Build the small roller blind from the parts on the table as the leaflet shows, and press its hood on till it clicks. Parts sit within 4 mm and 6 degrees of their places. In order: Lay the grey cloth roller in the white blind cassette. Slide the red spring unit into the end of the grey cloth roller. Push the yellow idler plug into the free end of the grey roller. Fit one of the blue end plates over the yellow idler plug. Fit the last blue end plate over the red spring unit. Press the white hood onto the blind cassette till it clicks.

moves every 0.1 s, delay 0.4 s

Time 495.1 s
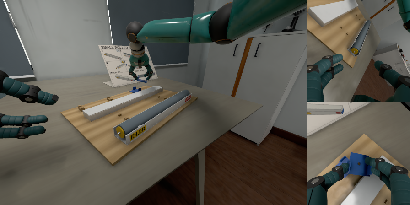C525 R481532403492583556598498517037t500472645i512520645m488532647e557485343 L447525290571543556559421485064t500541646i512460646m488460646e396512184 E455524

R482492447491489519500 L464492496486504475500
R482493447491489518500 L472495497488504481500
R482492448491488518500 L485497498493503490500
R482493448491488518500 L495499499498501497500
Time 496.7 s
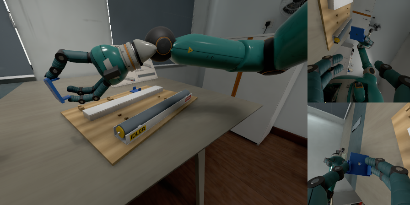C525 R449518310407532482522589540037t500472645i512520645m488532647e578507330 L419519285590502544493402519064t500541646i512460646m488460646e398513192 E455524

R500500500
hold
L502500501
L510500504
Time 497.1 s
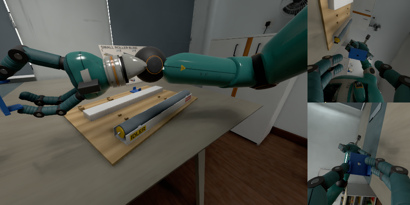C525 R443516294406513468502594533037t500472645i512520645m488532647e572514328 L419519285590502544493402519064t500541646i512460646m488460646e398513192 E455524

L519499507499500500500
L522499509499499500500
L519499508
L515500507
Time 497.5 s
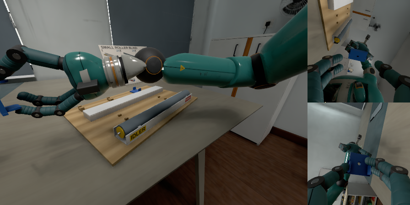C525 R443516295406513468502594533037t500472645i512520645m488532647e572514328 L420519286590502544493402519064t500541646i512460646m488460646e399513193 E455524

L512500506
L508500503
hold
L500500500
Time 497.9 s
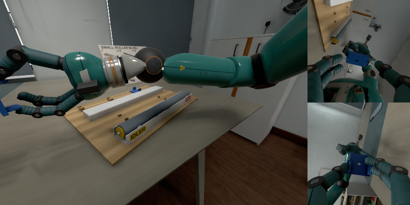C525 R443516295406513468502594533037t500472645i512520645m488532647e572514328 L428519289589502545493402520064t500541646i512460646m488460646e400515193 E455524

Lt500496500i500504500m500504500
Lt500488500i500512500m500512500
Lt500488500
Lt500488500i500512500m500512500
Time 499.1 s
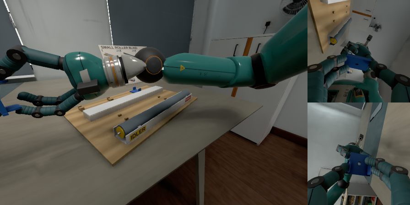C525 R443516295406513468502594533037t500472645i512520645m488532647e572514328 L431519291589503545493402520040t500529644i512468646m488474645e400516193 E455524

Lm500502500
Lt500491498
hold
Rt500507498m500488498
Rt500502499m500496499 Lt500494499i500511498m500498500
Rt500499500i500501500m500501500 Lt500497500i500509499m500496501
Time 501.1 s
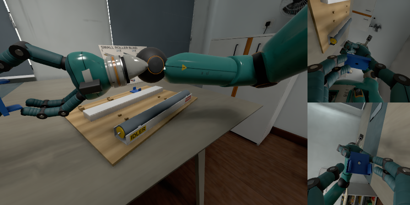C525 R446516296406513468502594533058t500462645i512536647m488537646e576508330 L431519291589503545493402520040t500529646i512469647m488476646e400516193 E455524

R513499535530504495500 L533514505525496532500t500494499i500508499m500501500
R511499537533504493500 L533514505524498533500i500509499m500502500
R510499538534502491500 L534514505522501534500i500508499m500501500
R510499537533501489500e502467506 L534515505520503535500t500496499
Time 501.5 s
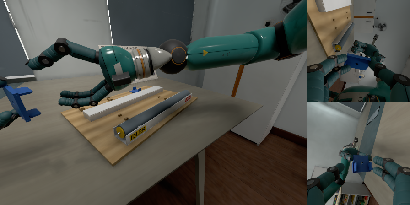C525 R457514305406521475506586550058t500462645i512537646m488537646e587493331 L440523293584517551521402497040t500529646i512469647m488476646e401519188 E455524

R510499537533499488500e499465506 L533515505519504536500m500499500
R509500536532498487500e496467506 L532516505517505535500
R508500532527498487500e495474505 L527519507513505528500
R507499525520498489500 L521523508508504520500
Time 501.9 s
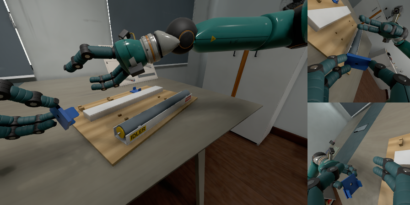C525 R462514322408540493516551585058t500462645i512537646m488537646e590482333 L454530295570538561565432467039t500529646i512469647m488477646e401518188 E455524

R504499514511498494500 L513524508504503512500
R501500504504499498500 L507522507
L503514504
hold
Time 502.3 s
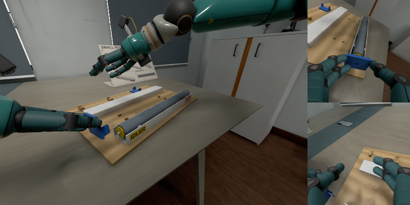C525 R466514337417555512519506598058t500462645i512537646m488537646e588470334 L467538298554553566584477450039t500529646i512469647m488476646e403518195 E455524

hold
hold
L501501501500500499500
L503502502
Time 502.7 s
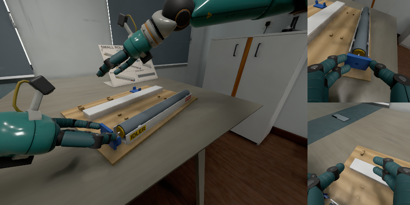C525 R467514339419556515517498598058t500462645i512537646m488537646e588469335 L470545301551555566584484448039t500529646i512469647m488476646e405521197 E455524

L504502503501500499500
L504502503501500499500
L504502504500500499500
L504502505
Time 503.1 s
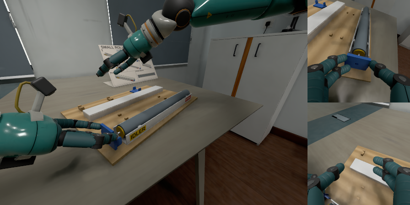C525 R467514339419556515517499598058t500462645i512537646m488537646e588470335 L471546301552555566584483448039t500529646i512469647m488476646e406521197 E455524

L504502505
L504502505
L504501506
L505500506
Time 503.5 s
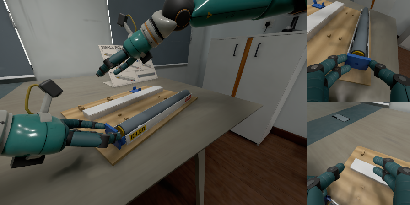C525 R467514339419556515517499598058t500462645i512537646m488537646e588470335 L472547302552554566584483448039t500529646i512469647m488476646e407522198 E455524

hold
L501500501
hold
hold
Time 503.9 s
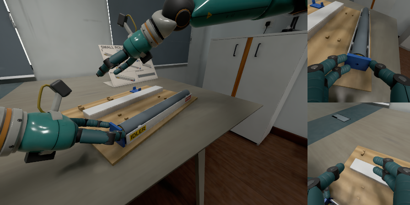C525 R467514339419556515517499598058t500462645i512537646m488537646e588470335 L474547305552554566584483448040t500529646i512469647m488476646e409523202 E455524

hold
Lt500497499i500504499
Lt500499500i500501500
Lt500502500i500498500m500498500
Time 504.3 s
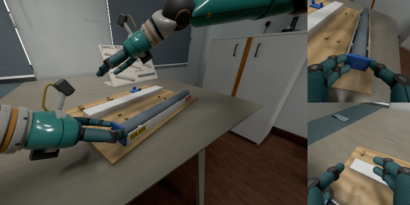C525 R467514339419556515517499598058t500462645i512537646m488537646e588470335 L475547305552554566584483448040t500529646i512469647m488476646e409523202 E455524

Lt500503500i500497500m500497500
Lt500504500i500496500m500495500
Lt500508500i500493500m500490501
Li500495500m500489501
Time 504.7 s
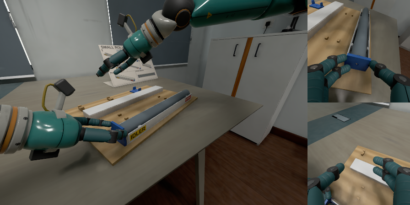C525 R467514339419556515517499598058t500462645i512537646m488537646e588470335 L475547305552554566584483448041t500530646i512468647m488476646e409523202 E455524

Li500497500
hold
hold
L498490497
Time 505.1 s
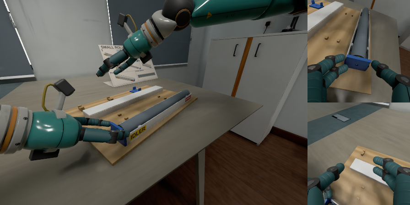C525 R467514339419556515517499598058t500462645i512537646m488537646e588470335 L475547305552554566584483448056t500537646i512462647m488467647e409523202 E455524

L494473492m500499500
L492461490
L493458491
L496468494
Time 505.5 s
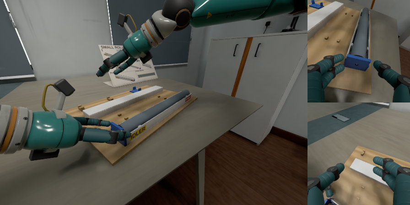C525 R467514339419556515517499598058t500462645i512537646m488537646e588470335 L475547305552554566584483448059t500539646i512462647m488463647e409523202 E455524

L499485497
hold
L500500500
hold
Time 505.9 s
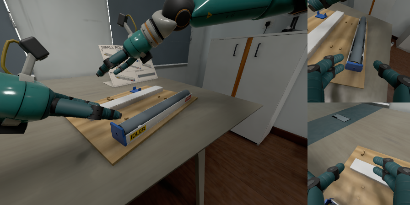C525 R467514339419556515517499598058t500462645i512537646m488537646e588470335 L471529302552554566584483448060t500539646i512462647m488462647e403516202 E455524

B501500497
B506499487
B514498473
B521497458
B526496447
B530495438
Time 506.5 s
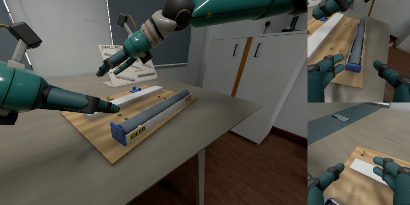C525 R467514339419556515517499598058t500462645i512537646m488537646e588470335 L471528301552554566584483448060t500539646i512462647m488462647e402515202 E455524

B533495432
B536494428
B536494428
B534494431
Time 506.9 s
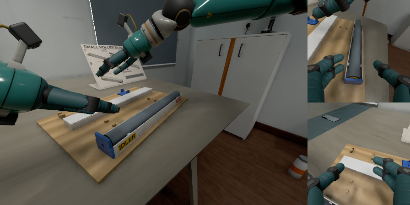C525 R467514339419556515517499598058t500462645i512537646m488537646e590470334 L471528301552554566584483448060t500539646i512462647m488462647e401515206 E455524

B531495437
B527496445
B521497455
B515498468
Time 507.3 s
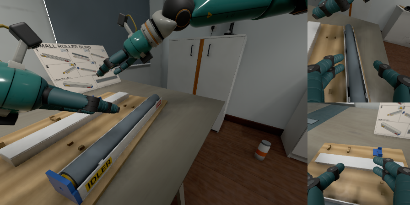C525 R467514339419556515517499598058t500462645i512537646m488537646e588469334 L472528301552554566584482448060t500539646i512462647m488462647e403515202 E455524

B508499483
hold
L500499499
hold
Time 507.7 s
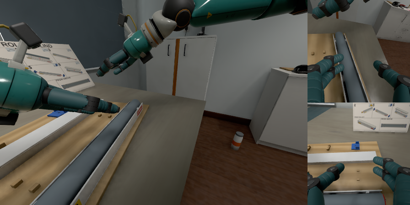C525 R467514339419556515517499599058t500462645i512537646m488537646e589469334 L472529301552554566584482448060t500539646i512462647m488462647e403515202 E455524

hold
hold
E507502
E530509
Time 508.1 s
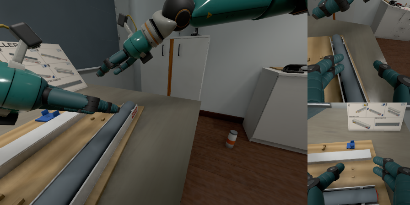C525 R467514339419556515517499598058t500462645i512537646m488537646e588470335 L471528301552554566584483448060t500539646i512462647m488462647e402515202 E455524

E562520
E591529
E604534
E597531
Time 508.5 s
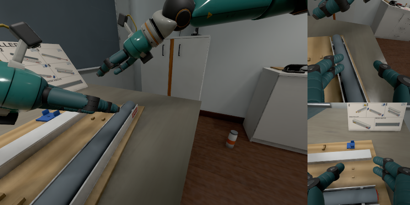C525 R469514340419556516519499598058t500462645i512537646m488537646e590469333 L473528302553554565583483447060t500539646i512462647m488462647e402515203 E456524

E570523
hold
hold
hold
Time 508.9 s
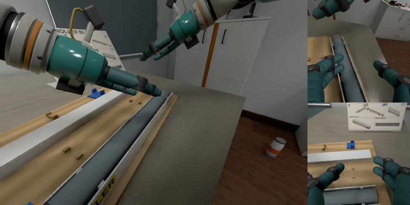C531 R505512345428556541548499588058t500462645i512537646m488537646e619467301 L497526307571554546562483424060t500539646i512462647m488462647e400513236 E474530

hold
hold
hold
L499500502i500501500
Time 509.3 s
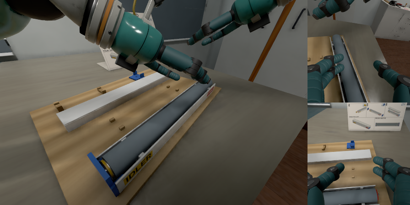C535 R533510341440556556568499574058t500462645i512537646m488537646e633465272 L517524307580554528542483411060t500539646i512462647m488462647e405511260 E488535

L492502514501498502500
L485504529503496504500
L479505541504494505500
L474506549504493506500
L472507552504493507500
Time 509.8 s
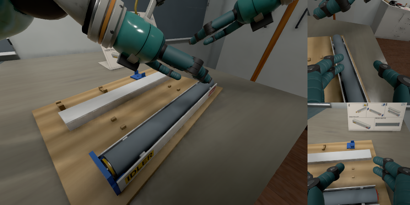C535 R534510341440556557568499573058t500462645i512537646m488537646e633465271 L516524309579554528543484411060t500539646i512462647m488462647e405510261 E488535

L473507552504493508500
L473507552505492508500
L473507551505492507500
L473507552505492507500
